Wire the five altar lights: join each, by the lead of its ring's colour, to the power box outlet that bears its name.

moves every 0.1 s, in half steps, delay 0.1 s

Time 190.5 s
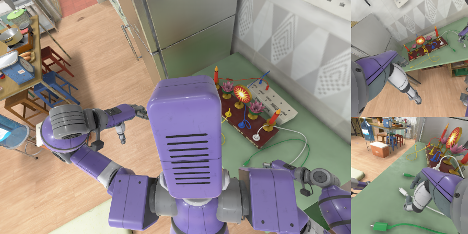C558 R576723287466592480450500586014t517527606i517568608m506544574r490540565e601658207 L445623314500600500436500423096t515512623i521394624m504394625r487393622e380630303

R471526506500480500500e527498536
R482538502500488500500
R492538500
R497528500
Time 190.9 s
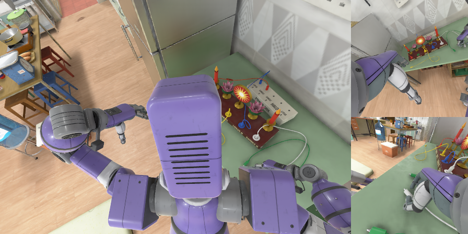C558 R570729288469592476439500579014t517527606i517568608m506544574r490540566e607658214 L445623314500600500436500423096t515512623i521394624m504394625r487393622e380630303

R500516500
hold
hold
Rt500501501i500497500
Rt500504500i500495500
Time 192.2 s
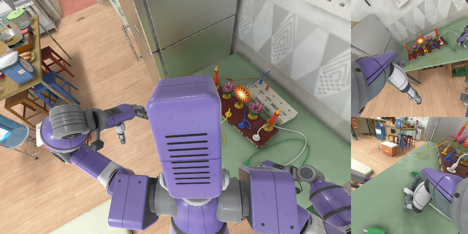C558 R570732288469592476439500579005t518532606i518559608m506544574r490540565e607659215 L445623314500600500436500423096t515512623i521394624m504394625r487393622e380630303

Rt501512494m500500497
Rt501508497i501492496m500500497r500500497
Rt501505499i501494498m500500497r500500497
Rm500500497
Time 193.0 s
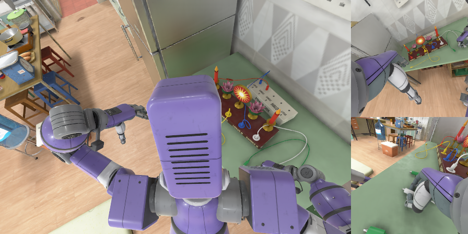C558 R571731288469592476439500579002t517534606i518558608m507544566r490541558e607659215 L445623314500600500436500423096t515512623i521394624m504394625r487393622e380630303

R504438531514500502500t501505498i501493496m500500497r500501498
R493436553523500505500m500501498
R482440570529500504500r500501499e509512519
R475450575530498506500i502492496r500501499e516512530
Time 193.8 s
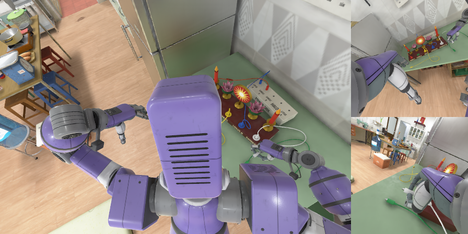C558 R564710313465593509438469572002t518534606i519558608m507545563r490543555e609663221 L445623314500600500436500423096t515512623i521394624m504394625r487393622e380630303

R471464571535498500500t502511495i502487493e516510542
R471464571535498500500t502512494i502486492e518504546
R472464572535498500500t503513494i499486491
R475464572535498497500t503514493i499484490
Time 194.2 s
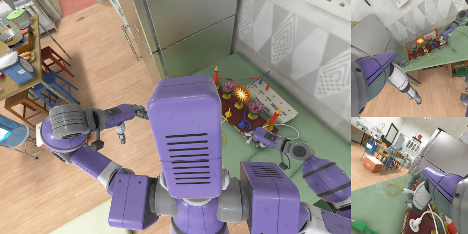C558 R558702330464588531437453561001t517535605i521557608m507545563r490543555e613665230 L445623314500600500436500423096t515512623i521394624m504394625r487393622e380630303

R481460572535498494500
R486454571534498493500
R499450569532498491500
R510444566532498489500e509494546
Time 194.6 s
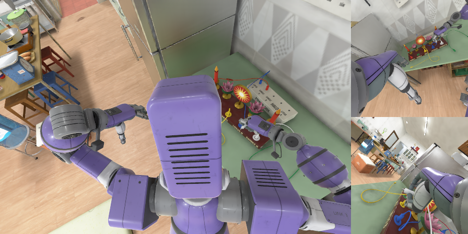C558 R555692346467579551434442547001t517535605i519557608m507545563r490543555e617664242 L445623314500600500436500423096t515512623i521394624m504394625r487393622e380630303

R523442558531498487500e504500534
R535438554530498484500t503513494i502486491
R546440547527500482500t503511496i502488493
R554442544527500479500t503512494i502487491
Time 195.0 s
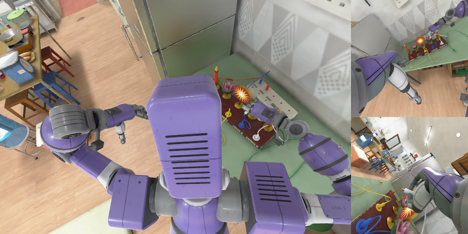C558 R560680358474570567427441533001t517535605i519557608m507545563r490543555e618664251 L445623314500600500436500423096t515512623i521394624m504394625r487393622e380630303

R559450548526500478500t503511495i503488492
R560462552523502478500t502510496i502489494
R564478561522502476500t502511495i503488493
R564494566519504474500t501510496i502489494e494514548
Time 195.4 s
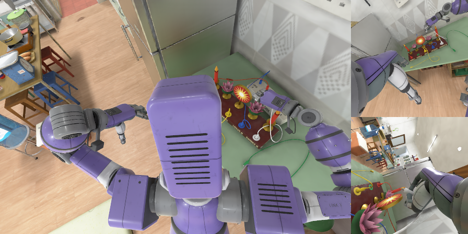C558 R573670369485560579418448524002t518534606i518557608m507545563r490543555e617667256 L445623314500600500436500423096t515512623i521394624m504394625r487393622e380630303

R561510569517504472500t502511495i503488492e490518553
R560522571516504471500t501510495i502489493e484524556
R553532570513504471500t502511495i503488492
R551540568511506470500t502513494i503487491
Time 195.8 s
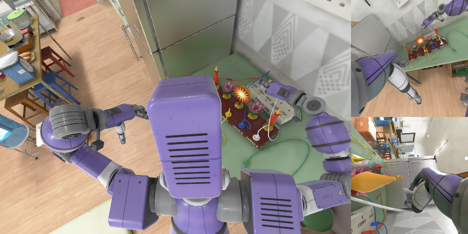C558 R585672382496553585410461520002t518534606i518557608m507545563r490543555e615671268 L445623314500600500436500423096t515512623i521394624m504394625r487393622e380630303

R554546568510508471500t501515492i503485490
R555550564510508471500t501516492i503484490
R560556552507508471500i503484490
R564564539506508473500
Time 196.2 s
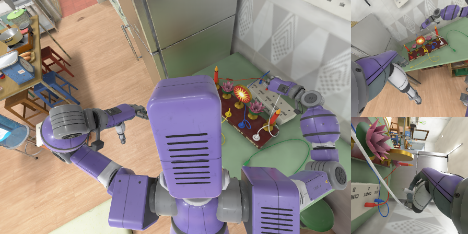C558 R598682398511545589404481522001t517535605i520557608m507545563r490543555e609677279 L445623314500600500436500423096t515512623i521394624m504394625r487393622e380630303

R562568516506508476500
R552572496503508479500
R534562490502506486500t502514493i502486491e495516487
R518552495502504491500t502509496i502490494m500500499e494514492
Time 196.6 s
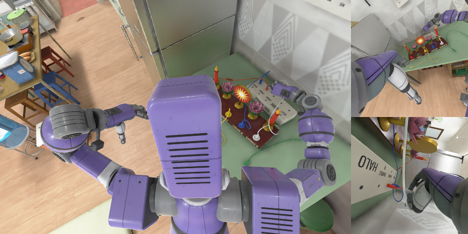C558 R610696400523539589404496526001t517535606i519557609m507545563r490543555e605681283 L445623314500600500436500423096t515512623i521394624m504394625r487393622e380630303

R507532498t502507497i501492495
R501512499499500499500
hold
Rm500500501
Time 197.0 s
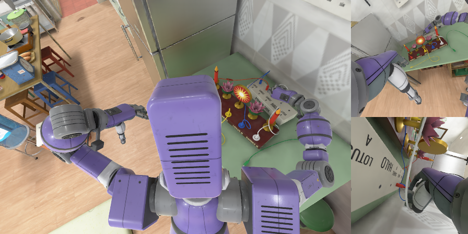C558 R612702400524538589404498527002t517534606i519557609m507545562r490543555e604683282 L445623314500600500436500423096t515512623i521394624m504394625r487393622e380630303

hold
hold
R500510500498500496500
R500520500497500492500
R500526500498500493500
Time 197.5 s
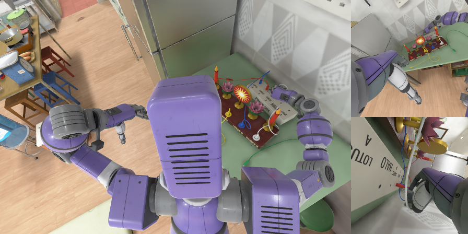C558 R612702400524538589404499527002t517534606i519557609m507545563r490543555e605683282 L445623314500600500436500423096t515512623i521394624m504394625r487393622e380630303

R500526500
R500524500
R500520500
R500514500
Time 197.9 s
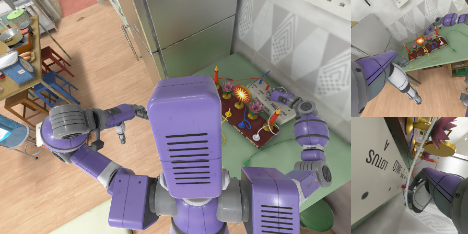C558 R612707400526538589404503527002t517534606i519557609m507545563r490543555e603685282 L445623314500600500436500423096t515512623i521394624m504394625r487393622e380630303

R500510500
R500508500
R500506500
R500506500
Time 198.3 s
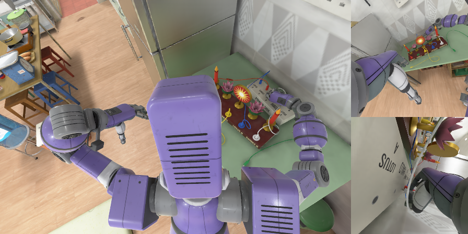C558 R612710400526538589404503527002t517534606i519557609m507545563r490543555e602686282 L445623314500600500436500423096t515512623i521394624m504394625r487393622e380630303

R500506500
R500508500t501508497i501490495
R500510500t502510496i502489494
R500510497500500503500t502511495i502487493
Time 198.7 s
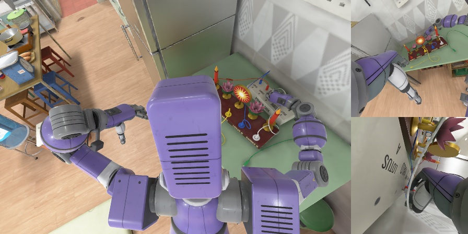C558 R612710400526538589404503527002t517534606i518557609m507545563r490543555e602686283 L445623314500600500436500423096t515512623i521394624m504394625r487393622e380630303

R500512497t503513494i503486492
Rt503514493i500484490
Rt504515492
Ri502484489
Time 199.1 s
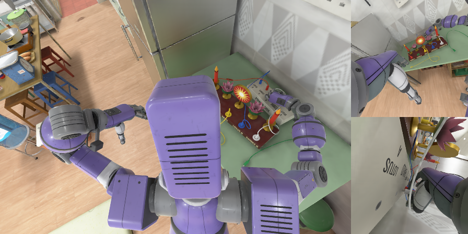C558 R612711399526538589404501527001t514535605i520557609m507545563r490543555e602687282 L445623314501600500436500423096t515512623i521394624m504394625r487393622e380630303

hold
hold
R500510500
R500512500
R500514500
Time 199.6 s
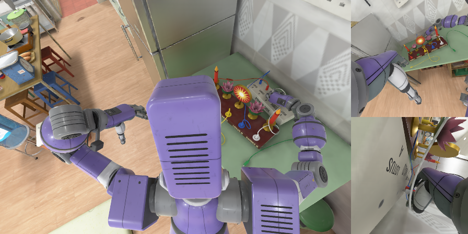C558 R612711399526538589404501527001t514535605i518557608m507545563r490543555e602687282 L445623314500600500436500423096t515512623i521394624m504394625r487393622e380630303

R501516499
R503516500499500501500
R503518500
hold
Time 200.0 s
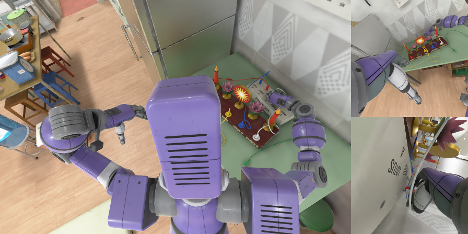C558 R612711399526538589404501527001t513535605i518557608m507545563r490543555e601687282 L445623314501600500436501423096t515512623i521394624m504394625r487393622e380630303

hold
R503520500500498500500
R503522500
R503524500499500501500
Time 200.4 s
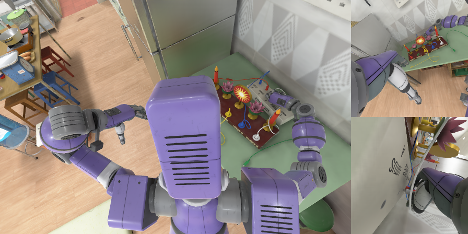C558 R612711399525538589404500527000t513536605i518557608m507545563r490543555e601687283 L445623314501600500436501423096t515512623i521394624m504394625r487393622e380630303

R504520501
hold
hold
R504518501
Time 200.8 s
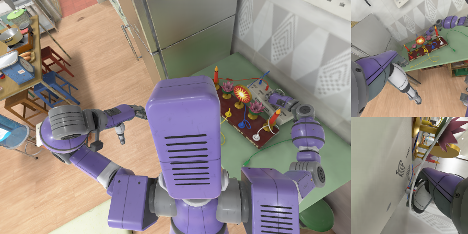C558 R611712399525538589404499527000t514536605i518557608m507545563r490543555e601688283 L445623314501600500436501423096t515512623i521394624m504394625r487393622e380630303

hold
R504518501500500500500
R506518500503500506500
R507518498506500508500
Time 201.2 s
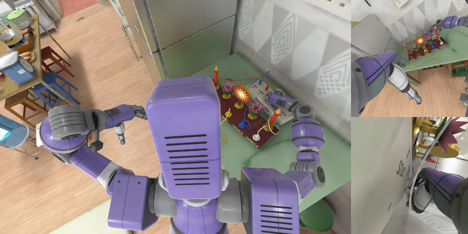C558 R611713399524538589404498527000t514536604i518557608m507545563r490543555e600688283 L445623314501600500436501423096t515512623i521394624m504394625r487393622e380630303

hold
R504518501
R503518503498500493500
R501518501495500485500
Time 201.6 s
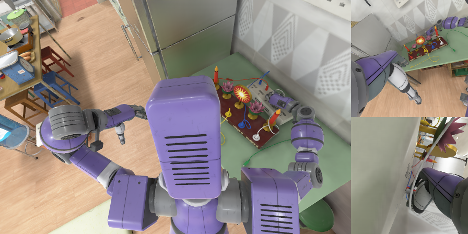C558 R611713399523536590404494527000t514536604i518558608m507545563r490543555e599689282 L445623314501600500436501423096t515512623i521394624m504394625r487393622e380630303

R500518503491500483500
R502516504491500486500
R504516504492500500500
R507516504494500513500
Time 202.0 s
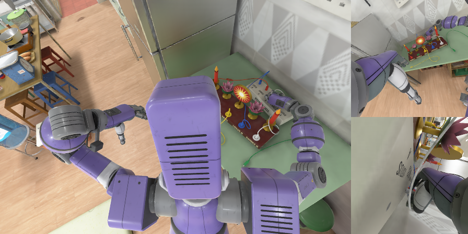C558 R611713399526538589404504527000t514536604i518557608m507545563r490543555e601688282 L445623314501600500436501423096t515512623i521394624m504394625r487393622e380630303

R509516502499500516500
R508518500508500510500
R507518501506500500500
R504518501501500493500
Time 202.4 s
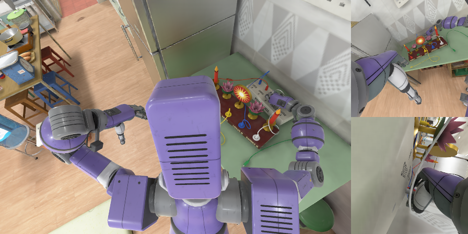C558 R611713399523538590404495526000t514536604i518558608m507545563r490543555e600688283 L445623314501600500436501423096t515512623i521394624m504394625r487393622e380630303

R503516503
R504516501498500496500
R506516503
hold
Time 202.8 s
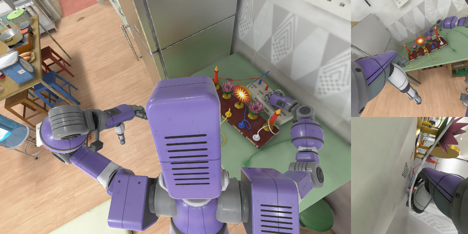C558 R611713399524538589404498526000t514536604i518558608m507545563r490543555e600689283 L445623314501600500436501423096t515512623i521394624m504394625r487393622e380630303

hold
R506512503
R506508503497502497500
R506504503
R504502501498500496500
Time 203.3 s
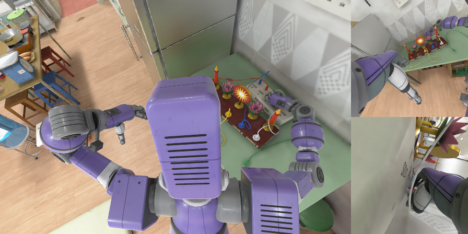C558 R611713399524538589404499527000t515536604i518558608m507545563r490543555e600688283 L445623314501600500436501423096t515512623i521394624m504394625r487393622e380630303

R504502501
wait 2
R504502501
hold
R503500503
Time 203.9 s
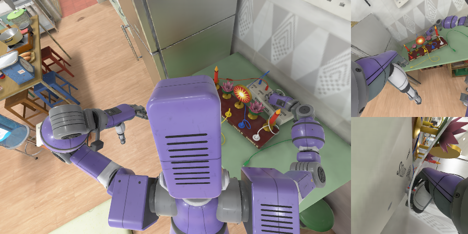C558 R611713399525539589404501527001t515536605i518558608m507545563r490543555e601688282 L445623314500600500436500423096t515512623i521394624m504394625r487393622e380630303

Re506494500
hold
R503498500
hold
R501498501t503513494i503485492
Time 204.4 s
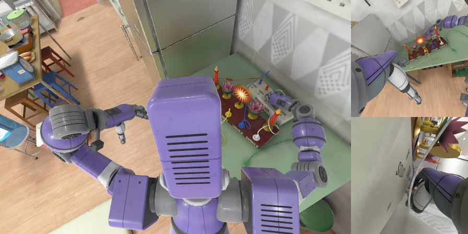C558 R612713399525539589404501527001t516536605i518558608m507545563r490543555e602687282 L445623314500600500436500423096t515512623i521394624m504394625r487393622e380630303

Rt503514494i503484491
Rt503514493i503483490
Ri503484490
Rt502507501i500492498m500500502r500499502
Rt499490511i497511509m500499506r500497506
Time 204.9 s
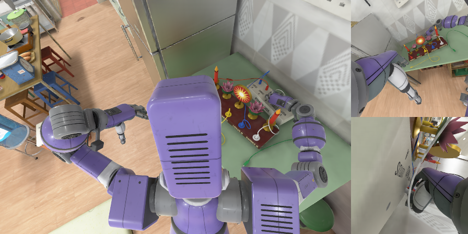C558 R612713399525539589404501527001t516535605i519558608m507545563r490543555e602687282 L445623314500600500436500423096t515512623i521394624m504394625r487393622e380630303

Rt499475514i497524511m500497509r500499507
Rt499472512i497531510m500499508r500500507
Rt499477506i499522505m500500506r500499506
Rt499485501i499509501r500499504
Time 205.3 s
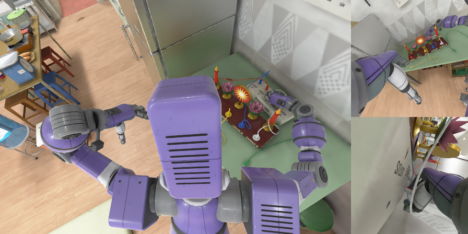C558 R612712399525538589404501527030t515516619i516579620m507542571r490541562e602687282 L445623314500600500436500423096t515512623i521394624m504394625r487393622e380630303

Rt499490500
Ri500499500
Rt499500500
R500498500t500505500
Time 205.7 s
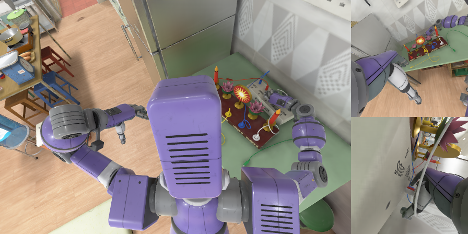C558 R612713399525538589404501527050t514500620i515588621m507543574r490540566e602687282 L445623314500600500436500423096t515512623i521394624m504394625r487393622e380630303

R498488496497502500500t501506500
R497478492493502502500
R494472489485506508500
R490474488475508512500
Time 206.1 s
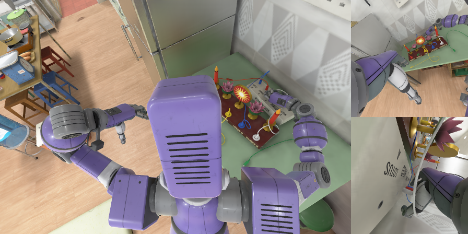C558 R611710398526541588404501528045t514506620i515587621m507543574r490540566e603685281 L445623314500600500436500423096t515512623i521394624m504394625r487393622e380630303

R488476484470510516500
R488480484467512516500
R489482485467512516500
R488484486468512517500
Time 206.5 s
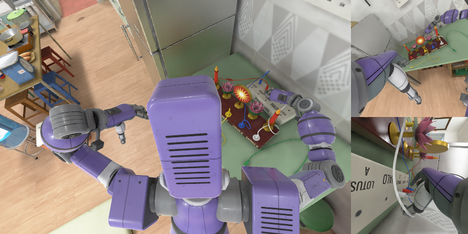C558 R609706395527560576406498535044t515506620i515587621m507543574r490540566e609677280 L445623314500600500436500423096t515512623i521394624m504394625r487393622e380630303

R488484486468512517500
R488484486467512516500
R491482486467512516500
R491484486468512514500
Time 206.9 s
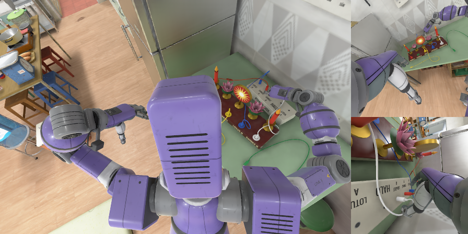C558 R607703391525578557410496544044t515506620i515587621m507543574r490540566e610671283 L445623314500600500436500423096t515512623i521394624m504394625r487393622e380630303

R489484485468512514500
R488484486468512514500
R487484485470512516500
R487484485474510514500
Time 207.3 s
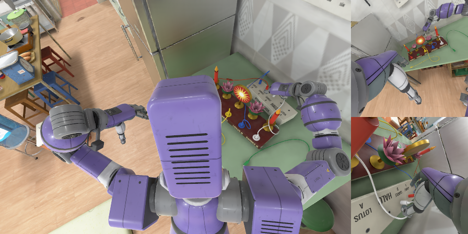C558 R604700387520591535415498552044t515506620i515587621m507543574r490540566e610667289 L445623314500600500436500423096t515512623i521394624m504394625r487393622e380630303

R489484485479508511500
R490486488485506508500
R494492492490504505500
R497498497496500502500
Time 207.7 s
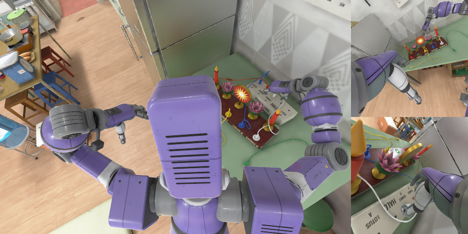C558 R602697384514597519418500558044t515506620i515587621m507543574r490540566e609665292 L445623314500600500436500423096t515512623i521394624m504394625r487393622e380630303

R500500500
hold
R501496501t500502498i500497496
R501480501499504504500t501507490i501492487
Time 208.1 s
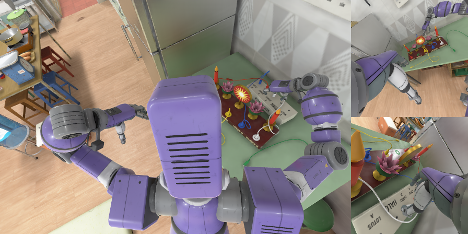C558 R601697383513598518418500558044t515506620i515587621m507543574r490540566e608664293 L445623314500600500436500423096t515512623i521394624m504394625r487393622e380630303

R501458501496508507500t501512487i501489487e503478506
R497432500495516512500t501511489i501490491
R492420500492522515500t501510494i501490497
R477420501491526516500i501494499
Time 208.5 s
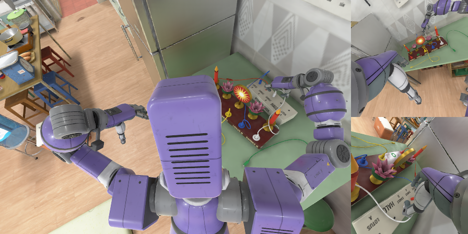C558 R601691383510598515421499561030t516516610i516577609m507543574r490540566e609661294 L445623314500600500436500423096t515512623i521394624m504394625r487393622e380630303

R465428503491528516500t501503500i501495500
R449440502492530515500t500501500i500496500
R438454503492532515500
R432472503494532513500t500502500i500498500
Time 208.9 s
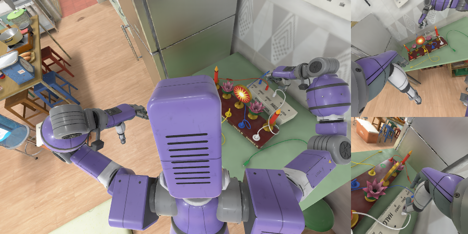C558 R594674384500600508437494577018t517523607i517568608m507543574r490540566e609656297 L445623314500600500436500423096t515512623i521394624m504394625r487393622e380630303

R425484505493532510500t501504500
R420496505492532509500t500502499i500498499r500500499
R415504504492532509500t500506498i501493498m500500498r500500497
R411512503493532507500t500500499i500499500m499500500r500499500e487510515
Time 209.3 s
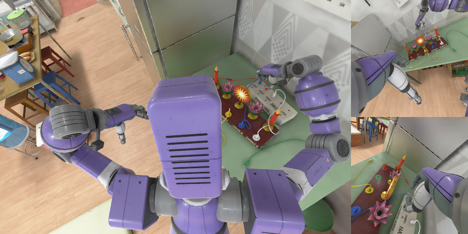C558 R578670384494600503457495590014t517526606i517566607m507543574r490540566e607657299 L445623314500600500436500423096t515512623i521394624m504394625r487393622e380630303

R411518503493532507500t501504499i501497499m500500499r500500499e482510519
R411522503495530506500t500499501i499504501m500500501r500500502
R410526504495530506500
R410532504495530506500t500498501r500500501
